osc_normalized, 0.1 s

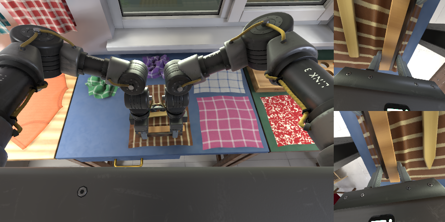R 372 -33 815, -18 -1 -98, 98 4 -18, 41. L 366 93 815, -19 -1 -98, -98 -5 19, 41. Base. Head 0 62. Camera 115 0 1473, 47 0 -88, 0 -100 0

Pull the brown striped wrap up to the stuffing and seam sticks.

[0.044, 0.003, -0.003, 0.003, -0.065, -0.002, 0.29, 0.045, 0.003, -0.002, -0.003, -0.071, 0.005, 0.30, 0.000, 0.000, 0.000, 0.000, 0.000]
